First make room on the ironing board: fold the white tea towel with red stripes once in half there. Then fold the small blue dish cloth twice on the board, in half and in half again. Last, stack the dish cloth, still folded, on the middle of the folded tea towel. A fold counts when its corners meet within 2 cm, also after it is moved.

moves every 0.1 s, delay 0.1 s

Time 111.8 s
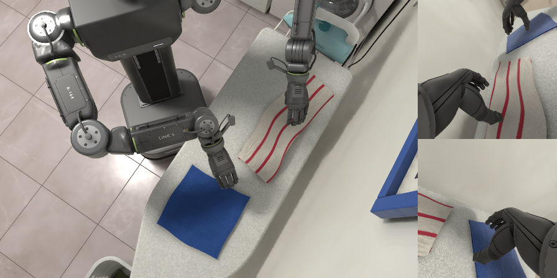C574 R509757295508598484536482409063t511502604i519577605m503577605r490577602l477578591e422708309 L557755338501599483501517599062t513498605i517424605m503424605r489423603l476422591e563691438

R470495487504520502500t501500500i499499500e501455500 L469493443503513502500
R471497487504520501500e501461502 L468496443503512501500
R472499488504519500500t501500500e501465503 L467499443503512501500
R474501489504519500500e500475503 L467502444503511501500
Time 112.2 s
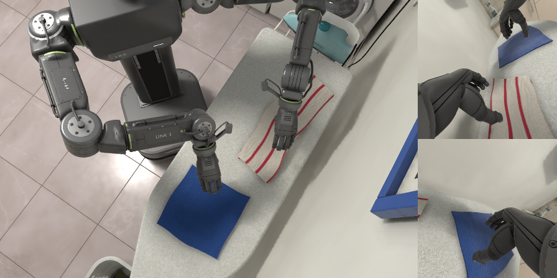C574 R499756291504599487514487402062t512502604i518576605m503577605r490577602l477578591e421694309 L546754319497599488516512598062t513498605i517424605m503424605r489423603l476422591e568714419

R475504489503518499500e499483502 L466505444503510501500
R476505489503518499500e500488502 L466507445503510500500
R476506489502517498500e498490501 L465508445502510500500
R476506489503517498500e498490501 L465509445502509500500
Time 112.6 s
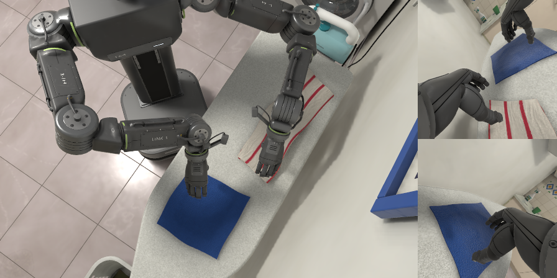C574 R490758287504599490492490401062t513502604i518576605m503577605r490577602l477578591e420688309 L534757299494600493528508596062t513498605i517424605m503424605r489423603l476422591e562728395

R476507490502517498500e498491501 L466509445502509501500
R476507490503517498500e500490502 L466509445502509501500
R476507490502517498500e500491502 L466509445502509501500
R477506490503517498500e500491502 L467509445502509500500
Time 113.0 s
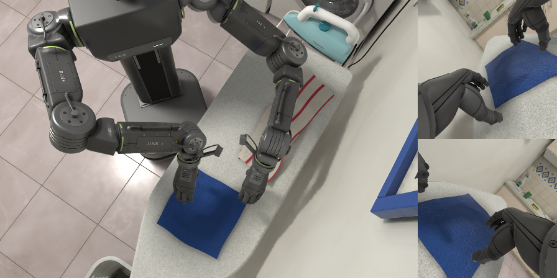C574 R482761283505600492471494404062t513502604i518576605m503577605r490577602l477578591e419685310 L522760280492600498539505592062t513498605i517424605m503424605r489423603l476422591e551731373

R477506490502517498500e501493502 L468508446502508500500
R478506490502516499500e501492503 L469508449502508500500
R482505492502513499500e500497501 L474506459501506500500
R486503494501510499500e499499500 L481505470500505500500
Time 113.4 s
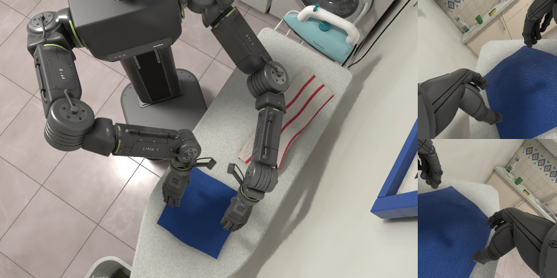C574 R475763280506600493453497412062t513502604i518576605m503577605r490577602l477578591e419682311 L510763263491600503549502587062t513498605i517424605m503424605r489423603l476422591e536728354

L490503483
hold
hold
hold
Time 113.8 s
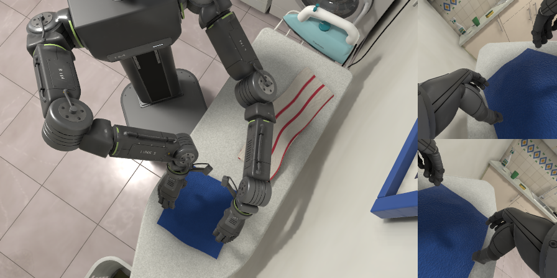C574 R473764279506600493449497414062t513502604i518576605m503577605r490577602l477578591e418681311 L508764258491600503551502586062t513498605i517424605m503424605r489423603l476422591e530726350

hold
hold
hold
R499507501 L499507501
